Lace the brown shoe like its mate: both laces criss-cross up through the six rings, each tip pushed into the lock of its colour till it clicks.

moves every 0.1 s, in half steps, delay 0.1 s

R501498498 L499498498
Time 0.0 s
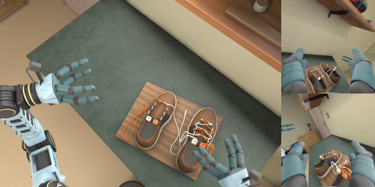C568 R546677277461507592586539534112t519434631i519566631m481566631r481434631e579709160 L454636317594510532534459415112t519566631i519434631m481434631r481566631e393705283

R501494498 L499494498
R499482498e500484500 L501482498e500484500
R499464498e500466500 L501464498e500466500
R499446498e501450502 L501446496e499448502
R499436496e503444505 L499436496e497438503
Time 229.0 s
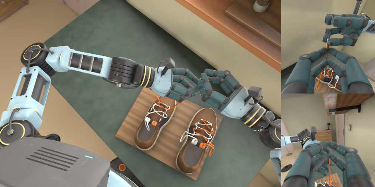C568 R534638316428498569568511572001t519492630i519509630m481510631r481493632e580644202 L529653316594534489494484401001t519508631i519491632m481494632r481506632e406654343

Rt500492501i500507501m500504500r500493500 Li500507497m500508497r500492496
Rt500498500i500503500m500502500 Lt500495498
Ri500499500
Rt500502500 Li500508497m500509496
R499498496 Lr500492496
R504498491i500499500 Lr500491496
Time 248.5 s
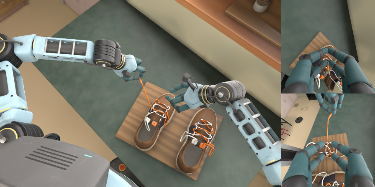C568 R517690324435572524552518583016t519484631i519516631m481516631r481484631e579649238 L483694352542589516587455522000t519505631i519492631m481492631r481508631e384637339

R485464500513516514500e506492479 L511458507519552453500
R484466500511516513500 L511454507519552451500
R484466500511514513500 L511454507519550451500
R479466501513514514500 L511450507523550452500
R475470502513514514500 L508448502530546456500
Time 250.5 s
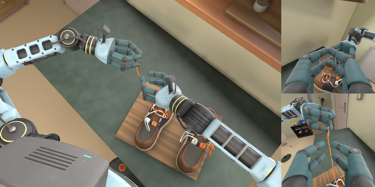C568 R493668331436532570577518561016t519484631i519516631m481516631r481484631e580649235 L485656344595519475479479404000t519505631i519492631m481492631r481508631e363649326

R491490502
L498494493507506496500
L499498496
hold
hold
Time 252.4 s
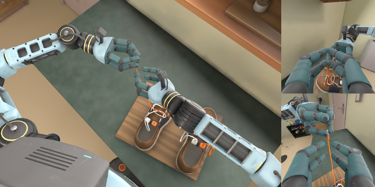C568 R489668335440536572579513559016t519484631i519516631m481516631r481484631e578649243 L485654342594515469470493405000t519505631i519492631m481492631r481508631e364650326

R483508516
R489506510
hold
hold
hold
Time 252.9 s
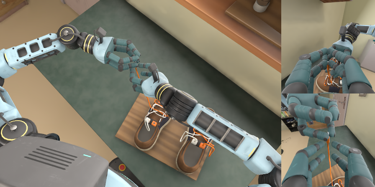C568 R486669339443543570580508560016t519484631i519516631m481516631r481484631e575647250 L484654343594515469470493405000t519505631i519492631m481492631r481508631e364650326

Rt500506500i500495500m500495500r500505500
hold
Rt500506500i500495500m500495500r500505500
Rt500506500i500495500m500495500r500505500
Rt500506500i500495500m500495500r500505500
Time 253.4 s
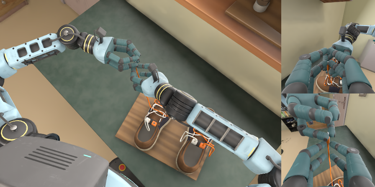C568 R486669339443543570580508560005t519490631i519511631m481511631r481489631e575647250 L484654343594515469470493405000t519505631i519492631m481492631r481508631e364650326

Rt500504500i500495500m500495500r500505500
Rt500500499i500500499m500495500r500505500
Ri500500499m500495500r500505500
Rm500494500r500506500
Rt500502499i500499499m500495499r500505499
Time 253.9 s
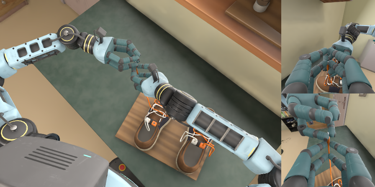C568 R486669339443543570580508560003t519491631i519511631m481507632r481493632e575647250 L484654343594515469470493405000t519505631i519492631m481492631r481508631e364650326

Rt500505498i500493498m500493496r500507496
hold
Ri500494498
hold
hold
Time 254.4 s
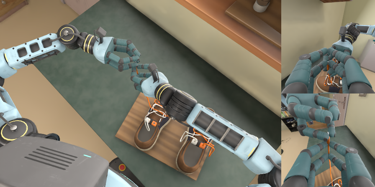C568 R486669339443543570580508560001t519492631i519509631m481506631r481494632e575647250 L484654343594515469470493405000t519505631i519492631m481492631r481508631e364650326

Lt500499500i500502499m500503499r500496499
Lt500503500i500499500m500500499r500500499
Lt500507500i500495500m500496500r500504500
Lt500508500i500494500m500495500r500506500
Lm500495500
Lm500497500
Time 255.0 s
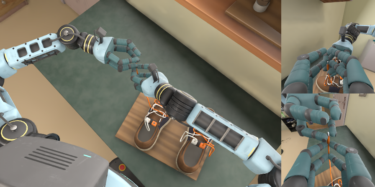C568 R486669339443543570580508560001t519492631i519509631m481506631r481494631e575647250 L484654343594515469470493405008t519513631i519488631m481488631r481512631e364650326

Rt500505499i500494498m500492497r500508497
Rt500505498i500493497
L497498497
Rt500505498 L490496499
R501498498r500509496 L479494503
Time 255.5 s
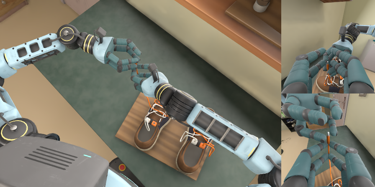C568 R486669339443543570580508560001t519492631i519509631m481506632r481494632e575647250 L484654343594515469470493405012t519514631i519486631m481486631r481514631e364650326

R498494499m500491496 L465492507
R498488501t500506498i500492497 L459502508502498507500t500505500i500495500m500495500r500505500
R496480501 L462520504504494518500
R495474503 L469544498504492530500
R495470503t500506497r500510495 L477566492504490540500
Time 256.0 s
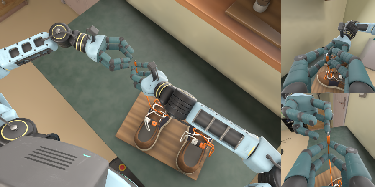C568 R486667339443543570580508560001t519493631i519510631m481506632r481494632e575646250 L478655344594520471472493404020t519518631i519482631m481482631r481518631e360648323

R497472505i500491496m500490495 L485578488504488547500
R497474503 L490582485506486547500
R498480501 L500576485506488541500
R498488499i500491496r500510495 L514564485504492530500
Rt500507497r500511495 L528550487503496519500
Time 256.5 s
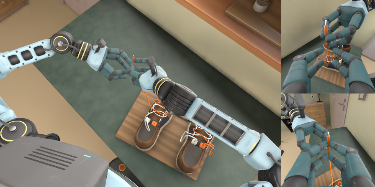C568 R485663341443543570580508560000t519493631i519509631m481506631r481494631e574643252 L475671343586547479482489402022t519519631i519481631m481481631r481519631e358646321

Ri500490496m500489495 L539540485
R501498498 L540530488
L534522488
L523514490
hold
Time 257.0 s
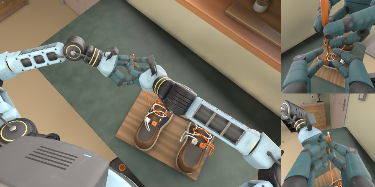C568 R485662341443543570580508560000t519493631i519509631m481506631r481494631e574643252 L482679341583553481484489402022t519519631i519481631m481481631r481519631e363650326

L505502495
hold
Lt500495500i500504500m500505500r500495500
hold
Lt500495500i500504500r500495500
Lt500495500i500504500m500505500r500495500
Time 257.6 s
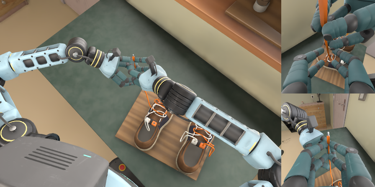C568 R485662341443543570580508560000t519493631i519509631m481506631r481494631e574643252 L483679340583553481484489402016t519516631i519483631m481484631r481516631e365650327

Lt500495500i500504500m500505500r500495500
Lt500495500i500504500m500505500r500495500
Lt500495500i500504500m500505500r500495500
Lt500495500i500504500m500505500r500495500
Lt500496500i500504500m500505500r500495500
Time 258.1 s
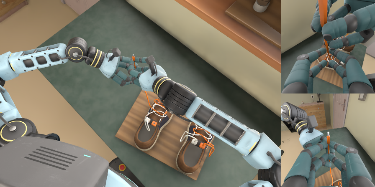C568 R485662341443543570580508560000t519493631i519509631m481506631r481494631e574643252 L483679340583553481484489402003t519508631i519489631m481490631r481509631e365650327

Lt500495500i500504500m500505500r500495500
Lt500495500i500505500m500505500r500494500
Lt500495499m500506499r500493499
Li500507499m500507499
Li500508499
Lt500496499i500508499
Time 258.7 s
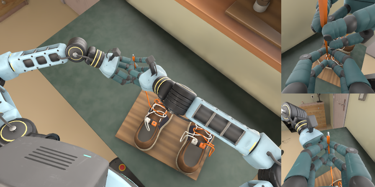C568 R485662341443543570580508560000t519493631i519509631m481506631r481494631e574643252 L483679340583553481484489402000t519504632i519491633m481494633r481506633e365650327

Lt500496498i500505497m500507497r500493497
Lt500494498i500509496m500510496r500490496
R501500496498502501500 L501500496498498501500t500493497
R502504499491502504500 L499502496495496503500
R504510501481504509500 L500506494490494508500
R507516504467506516500 L499512489484490514500
R511524507453510523500 L497518487478488521500
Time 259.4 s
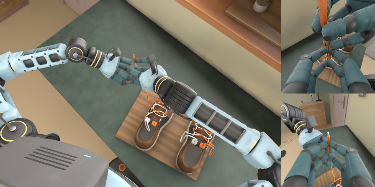C568 R485663341443546568580514558000t519493631i519509631m481506631r481494631e574643253 L483680340582554481487485402000t519504632i519491633m481494633r481506633e365650327

R512530509441512528500 L498522485472484526500e517492515
R513536512434514530500 L498524483468482527500
R513540512429514533500 L498526483466480528500
R513544512427514533500 L498526483465480530500
R514546510427514534500 L498526483465480530500
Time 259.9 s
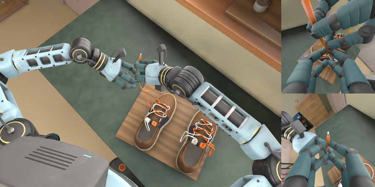C568 R488671343438559551578550537000t519493631i519509631m481506631r481494631e572644256 L482685337574564478502465406000t519504632i519491633m481494633r481506633e367649329

R514548508427516533500 L498526483465480530500
R516554508429516533500 L500526484465480530500
R517558507427516533500e474530526 L500524484467482531500
R518562503428518531500 L500524484470484529500
R519564497425522526500 L499526487475492524500
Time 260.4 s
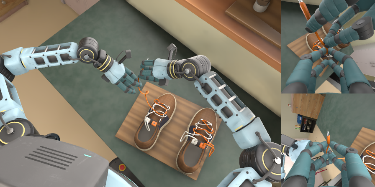C568 R490682345427563527564577496000t519493631i519509631m481506631r481494631e567650262 L482691334563572471523446419000t519504632i519491633m481494633r481506633e372650332

R519566491423530519500 L499528489485506519500
R520566480417536509500 L498530491495522511500
R522564471413544500500 L498532493507536504500
R523560461409548491500 L499534496515548498500
R521556452407552486500 L499534498520556495500
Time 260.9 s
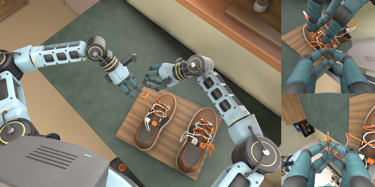C568 R494695342424564508548565441000t519493631i519509631m481506631r481494631e563654266 L481697333552576460521444420000t519504632i519491633m481494633r481506633e378652336

R516552446405552483500 L498534499522558494500
R510546440403552483500 L500534500523560492500
R504538439403552483500 L501534498523560492500e540510515
R495530439403552483500 L502532499523560492500e543506516
R490524444403552483500 L502532499523560492500
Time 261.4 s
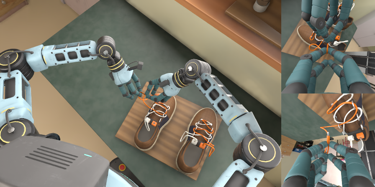C568 R497705331430571489522507403000t519493631i519509631m481506631r481494631e563651267 L481704333538580453483456412000t519504632i519491633m481494633r481506633e385655338

R487520449403552483500 L504532499523560492500
R485520457409548484500 L504532499521556491500
R487520463421542485500r500512495 L505532497519550492500
R491524471439532490500 L505534497516538494500
R496528476456522493500m500489495 L507536496511526497500
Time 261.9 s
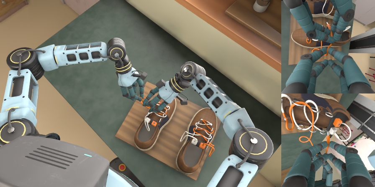C568 R494709322430565470488448416000t519493631i519509631m481505631r481494632e559651270 L481711333525585453448470420000t519505633i519492633m481494633r481506633e393657341

R501532482474512495500 L507534496507514498500
R504532485 L507532496
R505530489496502499500 L505528495
R504522493 L505522495
R503514497 L503514497
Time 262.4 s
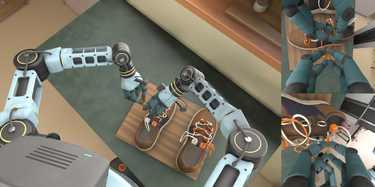C568 R494715319429561465481436426000t519493631i519509631m481506631r481494632e558654271 L482718332521586454440474424000t519504632i519492633m481494633r481506633e396659341

hold
hold
hold
hold
hold
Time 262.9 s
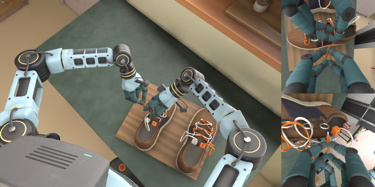C568 R495716319429561466480436426000t519493631i519509631m481506631r481494632e558655271 L483719332522586454440474424000t519504632i519492633m481494633r481506633e397660341

hold
R499504496 L501502498
R499508496 L499508498
R499514496e492504506 L499514498
R499516496 L499518496
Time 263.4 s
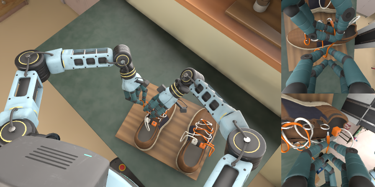C568 R494717319429561466480436426000t519493631i519509631m481506631r481494632e558655271 L483720332522586454441474424000t519504632i519492633m481494633r481506633e397660341

R499514496 L501514496
R501508496 L501510496
R505504495500500500500 L503504495
R510502494 L506502491
R515504491 L509502488
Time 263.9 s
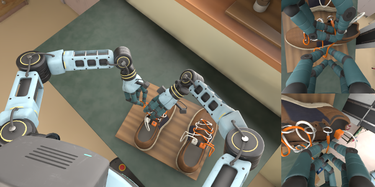C568 R495720319429561465481436426000t519493631i519509631m481506631r481494632e557656271 L483722332522586454441474424000t519504632i519492633m481494633r481506633e397661340

R520504489 L512504485
R522504487 L517504482
R524504486 L518504480
R522504487 L517502482
R517504490 L512502485
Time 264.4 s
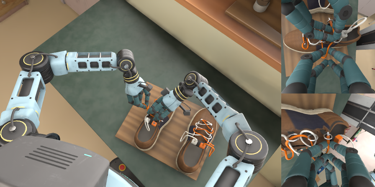C568 R499720317429561466480436426000t519493631i519509631m481506631r481494632e559656269 L486723329522586454441474424000t519504632i519492633m481494633r481506633e399662340

R510502492
L503500495
R503500497
hold
hold
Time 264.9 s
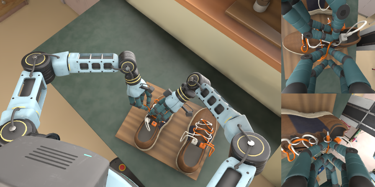C568 R500721316429561465481435426000t519493631i519509631m481506631r481494632e560656268 L487724328522586454441474424000t519504632i519492633m481494633r481506633e401663341

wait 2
Rm500490495r500510495
Rt500502498i500495498m500496497r500504497
Rt500497500i500500499m500503499r500497499
Rt500496500i500503500m500506500r500494500
Rt500496500r500495500
